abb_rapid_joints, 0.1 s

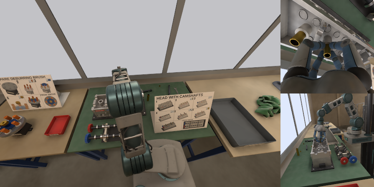R joints -83 74 17 103 -6 49 -62, 497 256 156, 17 10 -98, 23 96 13, 23, tips 0 -22 157, 22 0 157, 0 21 156, -20 0 157. Torso joints 573. Base. Head -6 49. Camera 18 155 743, 66 -7 -75, -10 -99 0
MoveAbsJ [-82.6,73.6,17.2,102.7,-6.0,49.4,-61.9], vmax, fine, tool0;
g_MoveTo 23.4;
Set_thumb [0.0,-21.7,156.9];
Set_index [21.6,0.0,156.7];
Set_middle [0.0,20.7,156.5];
Set_ring [-20.0,0.0,156.8];
Set_torso [573.0];
Set_base [0.0,0.0,0.0];
Set_head [-5.8,48.7];

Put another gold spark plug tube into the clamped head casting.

MoveAbsJ [-82.6,73.6,17.3,102.7,-6.0,49.3,-61.9], vmax, fine, tool0;
g_MoveTo 42.9;
Set_thumb [0.0,-31.2,157.0];
Set_index [32.6,0.0,156.9];
Set_middle [0.0,31.5,156.6];
Set_ring [-30.0,0.0,156.8];
Set_base [0.2,0.0,0.0];
Set_head [-6.0,48.7];
